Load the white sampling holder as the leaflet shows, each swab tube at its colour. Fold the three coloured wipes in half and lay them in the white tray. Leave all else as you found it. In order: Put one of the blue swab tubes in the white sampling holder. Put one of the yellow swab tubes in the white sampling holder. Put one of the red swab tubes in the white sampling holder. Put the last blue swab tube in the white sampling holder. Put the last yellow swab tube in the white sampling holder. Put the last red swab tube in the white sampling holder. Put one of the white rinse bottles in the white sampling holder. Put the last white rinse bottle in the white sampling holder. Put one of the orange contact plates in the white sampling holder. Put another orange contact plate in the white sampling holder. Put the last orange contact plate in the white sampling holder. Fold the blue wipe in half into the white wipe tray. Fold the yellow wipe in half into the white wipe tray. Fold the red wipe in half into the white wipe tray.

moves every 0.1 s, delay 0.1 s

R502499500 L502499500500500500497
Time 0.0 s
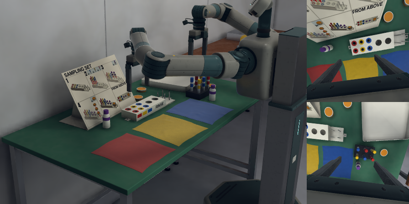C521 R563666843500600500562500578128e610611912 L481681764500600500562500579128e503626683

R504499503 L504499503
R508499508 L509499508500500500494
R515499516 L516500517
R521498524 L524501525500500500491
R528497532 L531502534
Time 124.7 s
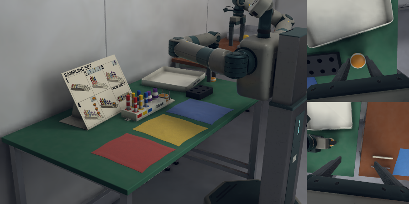C521 R631661920500600500562500579128e707630929 L590710886500600501559499581056e534643822

L476466478
L465479469
L458489463499500500500
L453496460e460497460
L451499458
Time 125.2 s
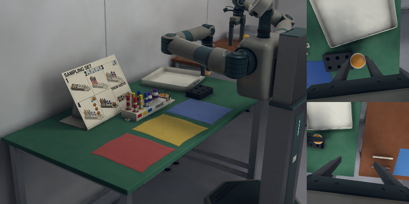C521 R631661920500600500562500579128e707630929 L578699876500600501559499581056e523636813

L451499458
L451499457
L451499457
L451499457
L451499457
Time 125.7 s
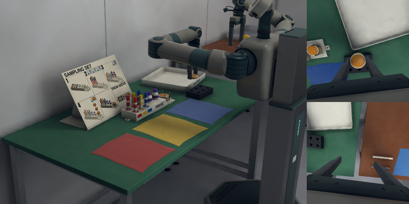C521 R631661920500600500562500579128e707631929 L556699859500600500559500581056e506636794

L451499458
L451499458e476501445
L451499458e479499444
L451499457
L452500458
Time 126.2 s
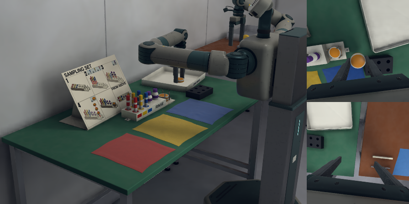C521 R631661920500600500562500579128e707630928 L535699842500600500559500581056e495637770

L455499461
L459500464
L467506471
L476512478
L486516487
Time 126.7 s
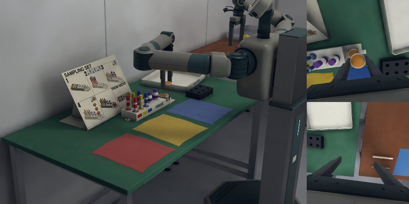C521 R631661920500600500562500579128e707630928 L518700828500600500559500581056e489638749

L493516493
L498511497
hold
hold
hold
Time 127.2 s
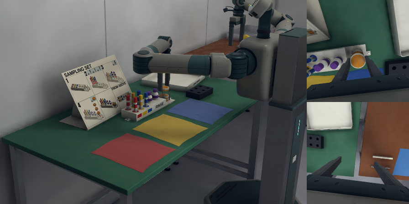C521 R631661920500600500562500579128e707630928 L515705825500600500559500581056e489642745

L500502499
L499505499
L499509498
L500511498
L500513498
L500514499
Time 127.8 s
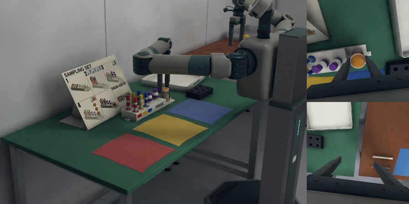C521 R631661920500600500562500579128e707630928 L515708825500600499559500581056e489643745

L500514499
L500513499e500506499
L500509499e500501500
hold
hold
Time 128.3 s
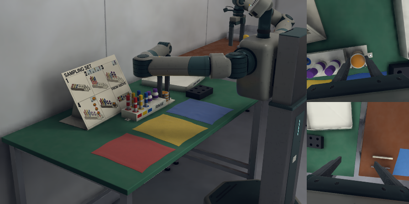C521 R631661920500600500562500579128e707630928 L515713825500600500559500581056e489646744

hold
L501501499500500500500
hold
L501501499500500500510
hold
hold
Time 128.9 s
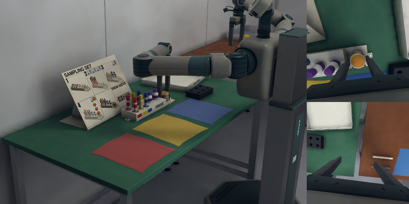C521 R631661920500600500562500579128e707630928 L515714825500600500559500581066e489646744

hold
L500495498
L500490498
L500483499
L500475499
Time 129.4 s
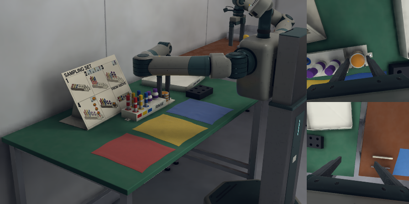C521 R631661920500600500562500579128e707630928 L515712825500600500559500581066e489645744

L500468499
L500464498
L500464499
L501466499
L500470499
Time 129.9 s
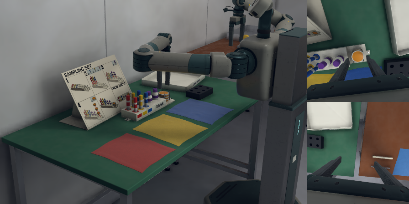C521 R631661920500600500562500579128e707630928 L515699825500600500559500581066e489639744

L501476498
L500484498
hold
L500497499
hold
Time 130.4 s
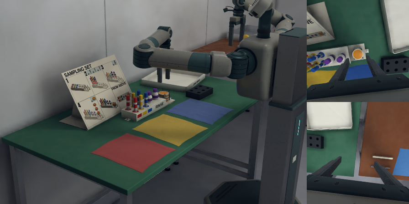C521 R631661920500600500562500579128e707630928 L515691825500600500559500581066e489634745

hold
B496498500
B486492500
B473484500
B462477500
B456473500
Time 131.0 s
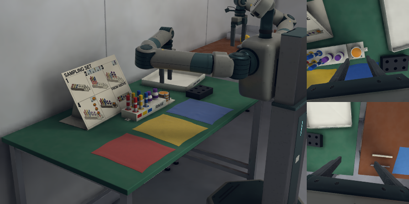C521 R636662919501600500562500579128e714630927 L520692824501600500558500581066e495634744

B456474500
B464479500
B477486500
hold
hold
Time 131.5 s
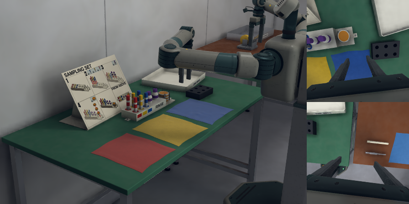C521 R661661916499600500562501578128e736630925 L545691821500600500559500581066e518634741

hold
hold
hold
hold
hold
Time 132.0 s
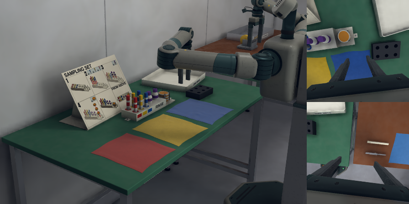C521 R660661916500600500562500579128e736630925 L544691822500600500558500581066e518634741

hold
hold
hold
hold
R496501493500502500500 L501499496500502500500
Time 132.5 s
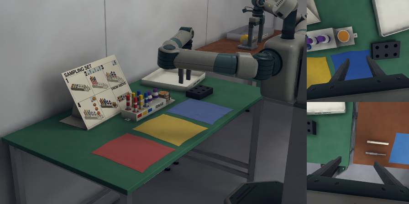C521 R660661916500600500562500579128e736630925 L544692822500600500559500581066e518634741

R491503487500505500493 L501500493500505500500
R483506477500509500500 L501501488500509500500
R478509469500512500492 L501502484500513500497
R471512459500516500500 L502502480500517500500
R466515453500519500493 L503502477500520500500
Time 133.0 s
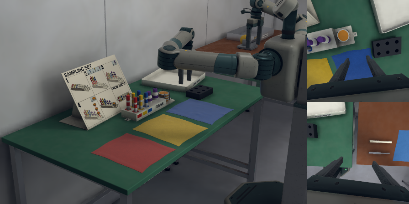C521 R655663911500600500568500573115e732629926 L544692819500600500565500576063e518635738

R462516449500521500500e448488509 L503502475500521500500
R461517447500522500494e445487508 L503502474500522500500
R460517446499522501500e441487505 L503502474500523500500
R460517445499522501493e436487502 L503502474500523500496
R460517445499522501500 L503503474500523500500
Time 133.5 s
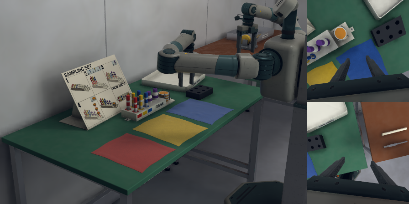C521 R639671890501600501587499549102e710624930 L545693809500600500585500552063e518636729

R460518446499523501493 L503503474500523499500
R460518446499523501500 L503503474500523499500
R460518446499522501494 L504502473500523500500
R460517446500522501500e426492482 L504502474500522500500
R460518446500522501493e427492477 L504502474500522500496
